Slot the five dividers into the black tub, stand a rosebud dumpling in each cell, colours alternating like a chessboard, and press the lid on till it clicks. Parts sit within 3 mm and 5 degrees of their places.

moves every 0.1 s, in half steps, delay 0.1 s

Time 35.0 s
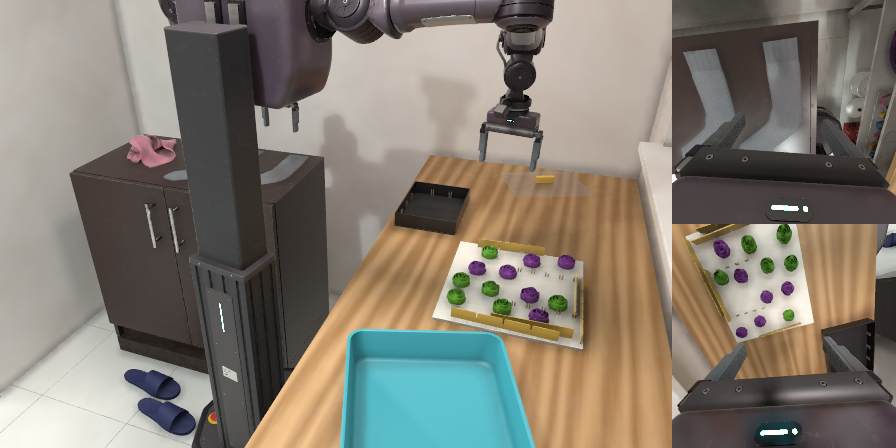C528 R599635567500600500415500552110e576534502 L450657705500600500585500448110e419610622

B519502504
B515502503
B512502502
B509501502
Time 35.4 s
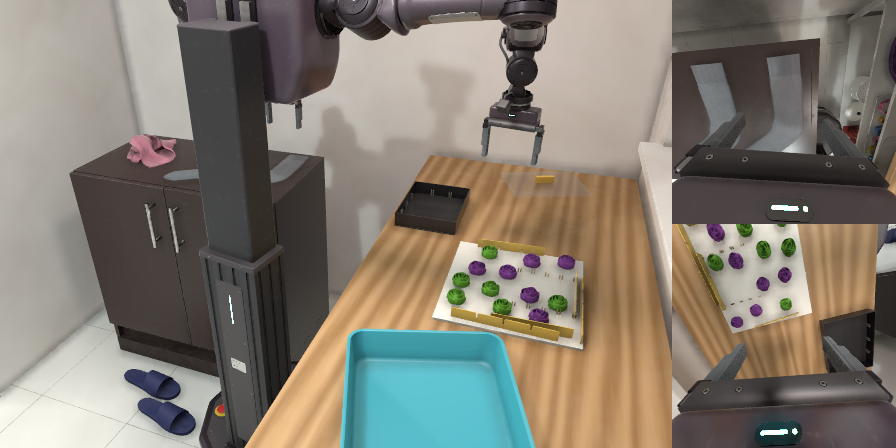C528 R602635575499600500414500551110e580534511 L451657712500600500586500449110e422610629

B506501501
hold
hold
hold
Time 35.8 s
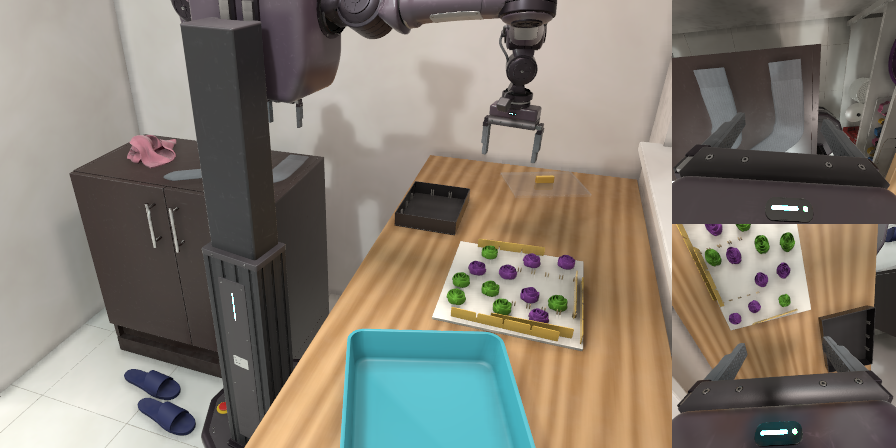C528 R603635578500600500414500551110e581534514 L452657714500600500586500449110e423610632

E494501
E473504
E442508
E409512
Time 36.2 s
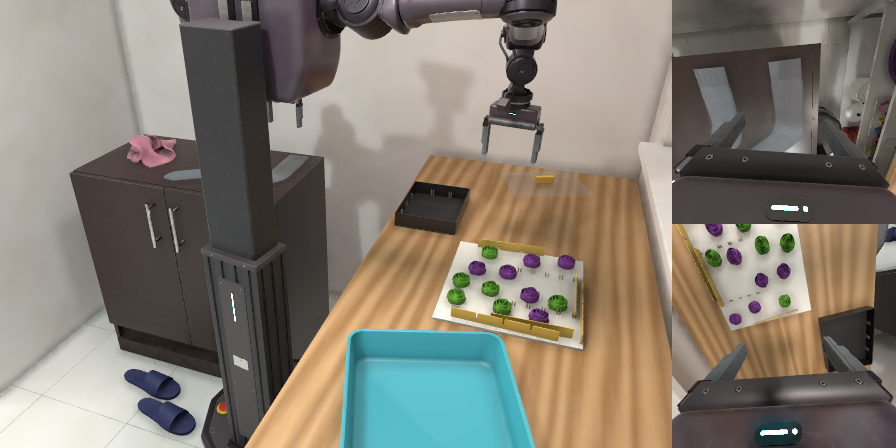C528 R603635577500600500414500551110e581533514 L452657714500600500586500449110e423610632

E384515
E370517
E371517
E387515
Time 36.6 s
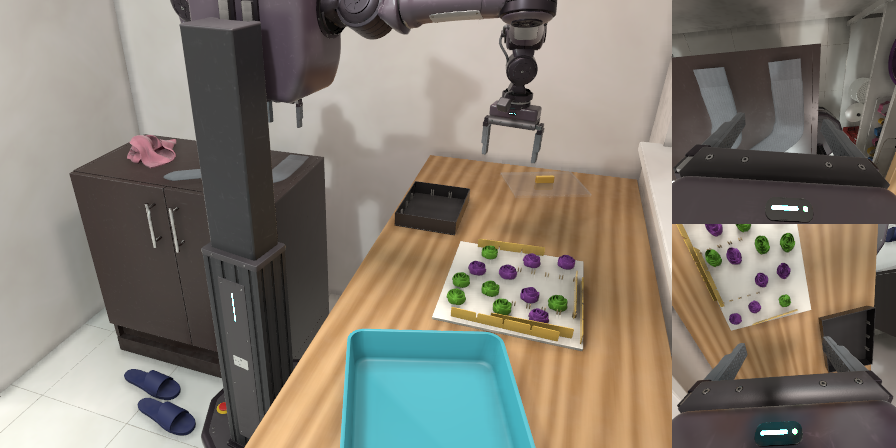C528 R603635577500600500414500551110e581534514 L452657714500600500586500449110e423610632

E415511
E450506
hold
hold
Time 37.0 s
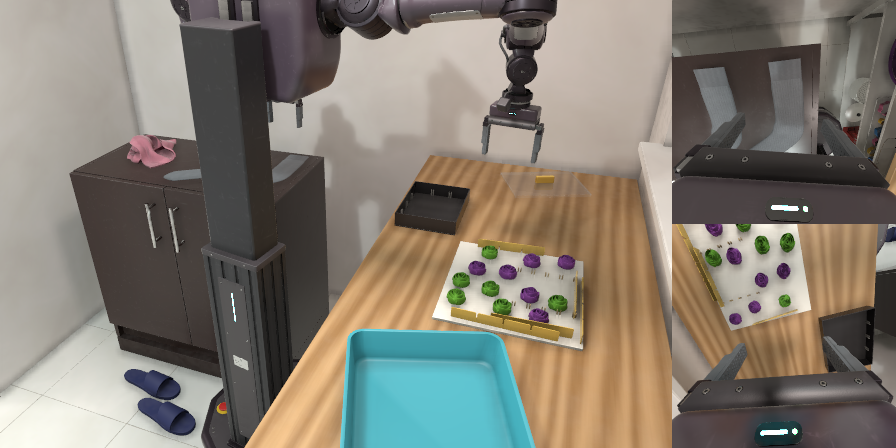C528 R603635577500600500414500551110e581533514 L452657714500600500586500449110e423610632

hold
hold
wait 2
R494492485500500500460e495504489 L498488502504500498500
R486490478500498500460 L498478504508500497500
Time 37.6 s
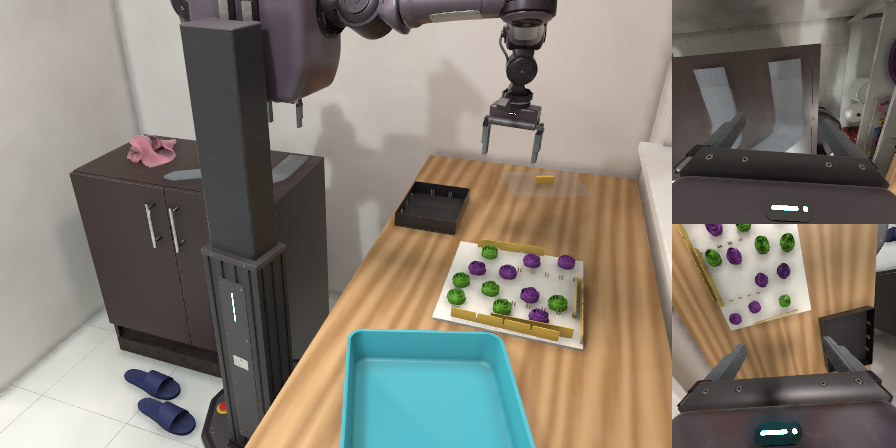C528 R603635577500600500414500551110e581533514 L452657714500600500586500449110e423610632

R482488478500496498460 L498474502510500497500
R483488474500496500460e491464489 L498476504510500497500
R483488474500496500460 L499478506510500497500
R476482461500494500460 L501458510517500494500
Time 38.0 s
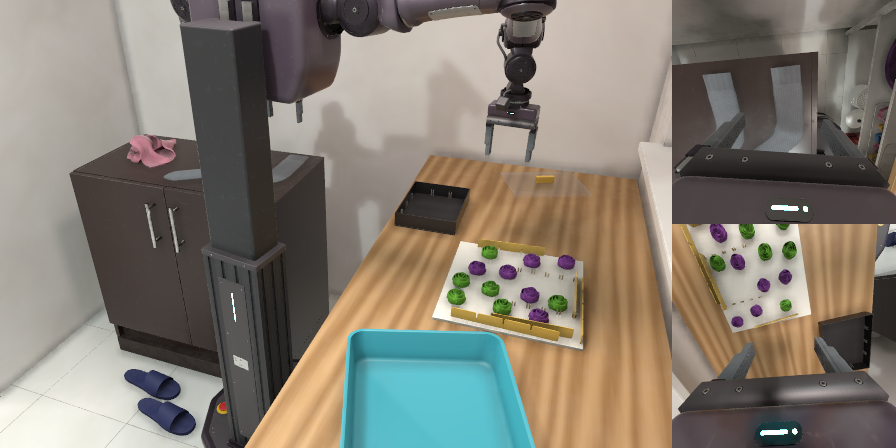C528 R601633573500600500413500549079e579529511 L452652715502600507586502449110e421611630

R463472433500492500460 L504424519531500489500
R452462412500490500466 L503398523542500487500
R443456397500486500500 L503380523548500483500
R445458397500486500500 L503370525552500484500
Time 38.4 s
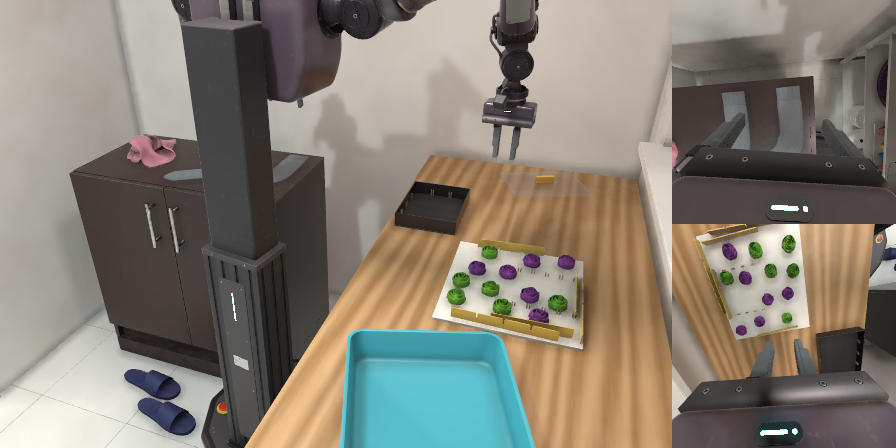C528 R594627560500600500410500544021e570509508 L453636719509595529586507450110e419612626

R457468419502490500500 L505370527554500484500
R470478446500494500500 L507378527550500486500
R485490476 L507406523538500488500
R496498496 L504436517525500491500
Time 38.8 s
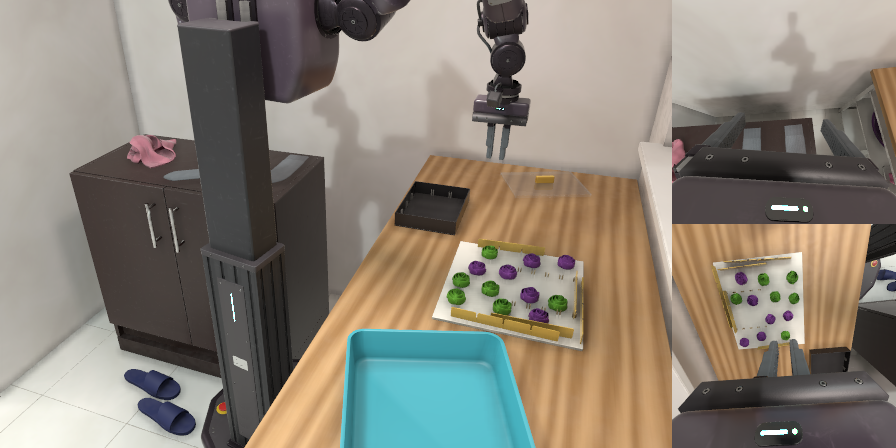C528 R584620542501600501407500536016e553493503 L454608724520575563587516454110e422614620

L501470508513500495500
R498498498
L494498497502500500500
hold
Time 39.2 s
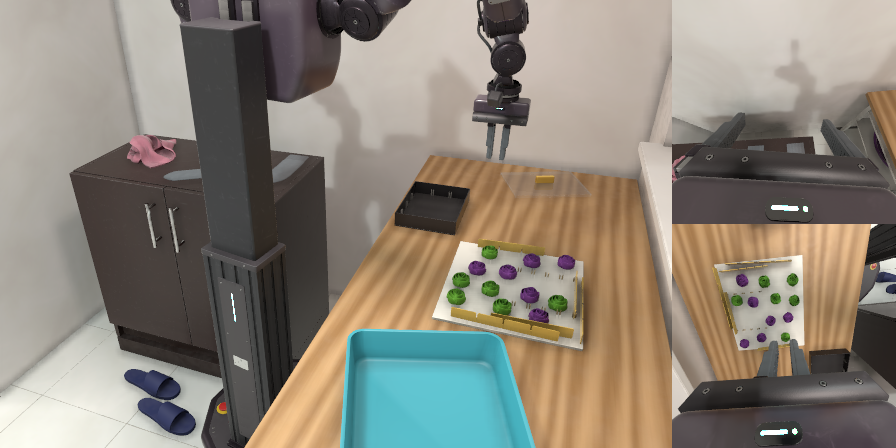C528 R584620541500600500407500536016e553493503 L456599727522566572588518456110e427614618

hold
hold
R498498500
hold
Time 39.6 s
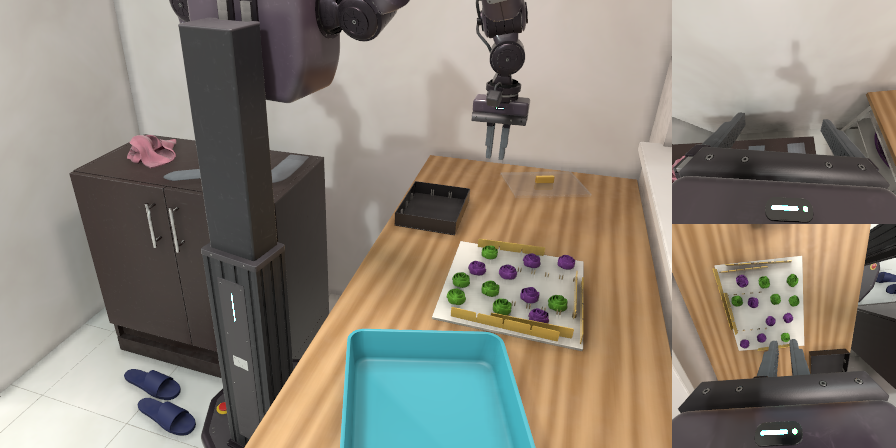C528 R584620541500600500407500536016e553493503 L455599726522566572588518456110e427614618

hold
hold
R496498498
R496504498e502504504 L496506500e501506506
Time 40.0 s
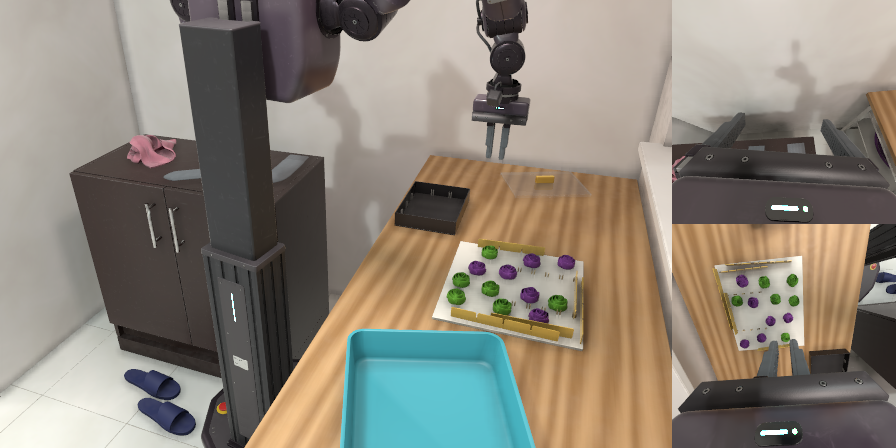C528 R584620541500600500407500536016e553493502 L455599727522566572588518456110e427614618

R496516500e502516504 L498518500e501518506
R498528500e502530502 L498530500e502530504
R498538500e502540500 L498538500e502538502
R496546500e506548501 L496546500e504542496
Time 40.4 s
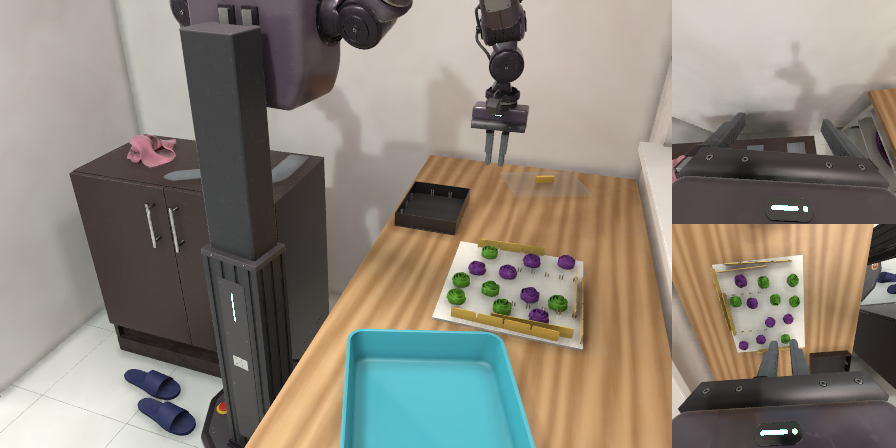C528 R584624541500600500407500536016e553496503 L455603727522566572588518456110e427618618

R496550500e510550501 L496552498e509542491
R498548498e508548501 L496550498e509540493
R498542500e504544500 L496542500e502540500
R496538500e502542500 L496540500e500540504
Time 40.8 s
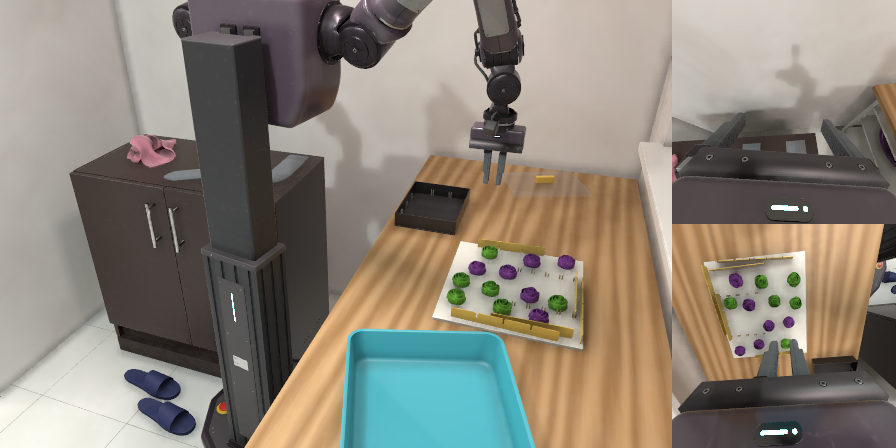C528 R584636541500600500407500536016e554507503 L456616727522566572588518456110e429627616

R496538500e502542500 L496540500e500540504
R496538500e502542500 L496540500e500540504
R498538500e502542500 L496540500e500540504
R498538500e502542500 L498538500e498540504
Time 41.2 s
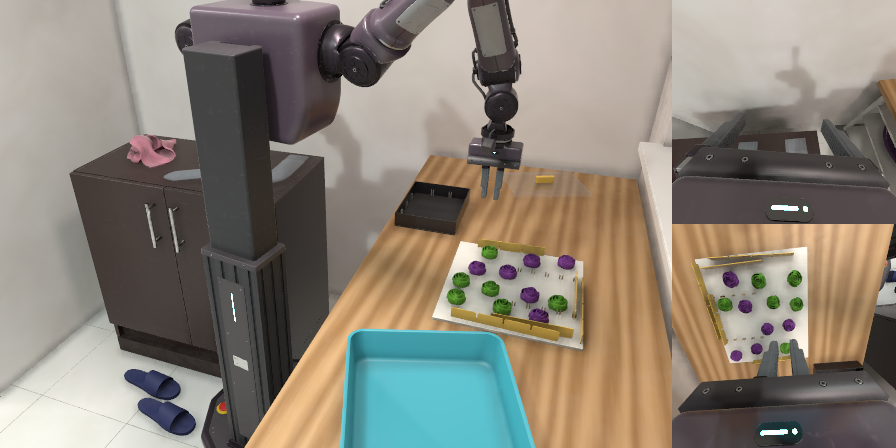C528 R584645541500600500407500536016e554516503 L455625727522566572588518456110e429637616

R498538500e500540500 L498538500e497540506
R496540500e502544500 L496542498e502540502
R496540500e502542500 L496542500e500540502
R496538498e502542500 L496538500e498540504
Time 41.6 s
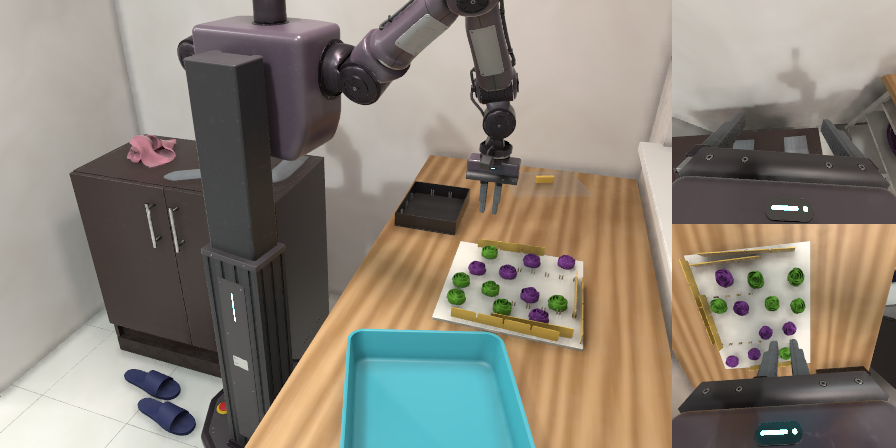C528 R584655541500600500407500536016e554526503 L455634727522566572588518456110e429646617

R498538498e502542500 L496540500e500540504
R498534500e498540500 L498534500e495540508
R498524500e492532501 L498526498e488538515
R496512500e494518501 L496514498e491522511
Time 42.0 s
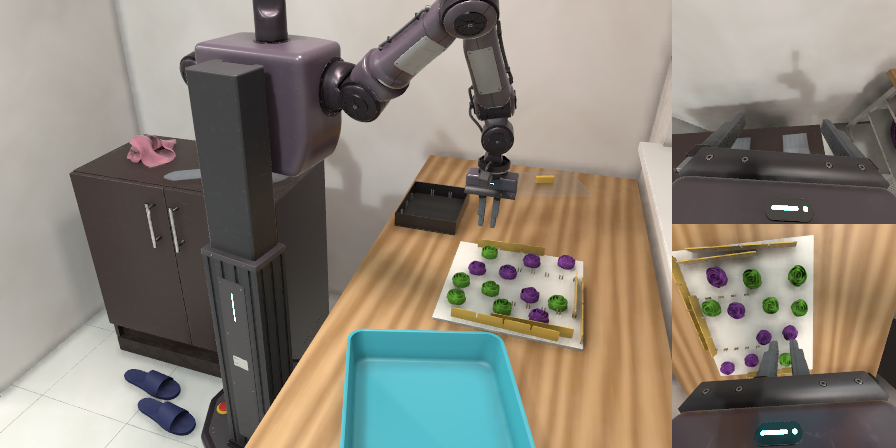C528 R584663541500600500407500536016e553535503 L455642727522566572588518456110e428655617

R496502500500498500500 L496504500e498506504
Le502496500
hold
R498502498
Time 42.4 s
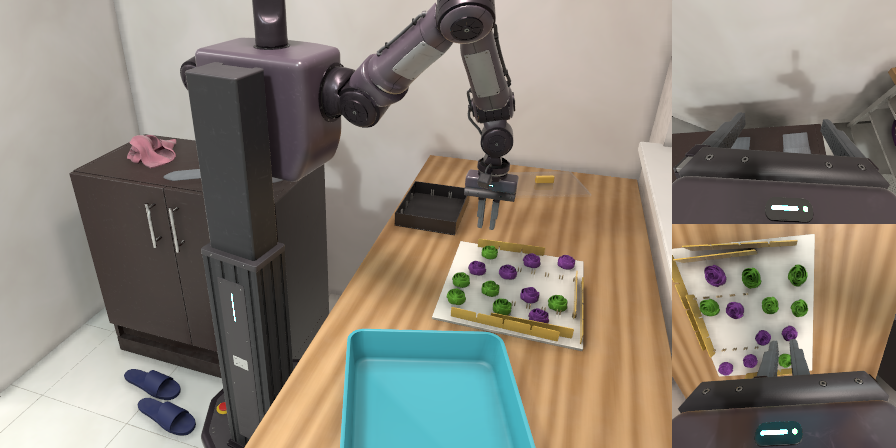C528 R584664541500600500406500535016e552537503 L455643727522566572588518456110e427658618

hold
R495502491500492500500
R489510477500476500500
R482518462500458500500
